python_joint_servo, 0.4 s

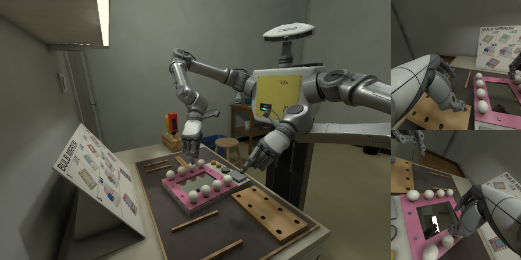R joints 105 51 -109 104 -115 29 -119, 618 -50 121, 7 5 -100, 82 57 9, 25, tips 14 22 134, 16 79 135, 7 47 80, -11 43 71. L joints 54 67 -78 142 3 -76 133, 565 151 144, 38 -45 -81, -90 -38 -21, 46, tips 12 -8 134, 16 -94 136, 7 -47 80, -11 -43 71. Torso joints 685. Base. Camera 1000 444 426, -59 -75 -29, -78 63 -5
right.servo_j([1.829, 0.889, -1.909, 1.813, -2.008, 0.511, -2.077])
right.gripper.move(0.025)
right.move_thumb(0.014, 0.022, 0.134)
right.move_index(0.016, 0.079, 0.135)
right.move_middle(0.007, 0.047, 0.080)
right.move_ring(-0.011, 0.043, 0.071)
left.servo_j([0.937, 1.170, -1.367, 2.478, 0.054, -1.324, 2.317])
left.gripper.move(0.046)
left.move_thumb(0.012, -0.008, 0.134)
left.move_index(0.016, -0.094, 0.136)
left.move_middle(0.007, -0.047, 0.080)
left.move_ring(-0.011, -0.043, 0.071)
torso.move(0.685)
base.move(0.000, 0.000, 0.000)

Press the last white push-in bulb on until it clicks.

right.servo_j([1.834, 0.658, -1.792, 1.770, -2.092, 0.705, -1.848])
right.move_thumb(0.014, 0.021, 0.134)
right.move_middle(0.007, 0.047, 0.079)
left.servo_j([1.093, 1.322, -1.357, 2.447, 0.390, -1.181, 2.048])
torso.move(0.684)
